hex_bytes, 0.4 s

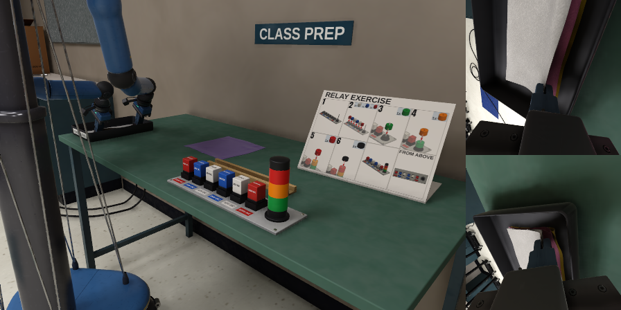R -469 394 1695, -35 86 36, 60 50 -62, 2. L -617 395 1553, -35 87 36, 60 50 -62, 2. Base. Camera 436, 0 31 95, 100 -1 0

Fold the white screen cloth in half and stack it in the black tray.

80280E806800800800FFF7FC811802800800800F75800800800
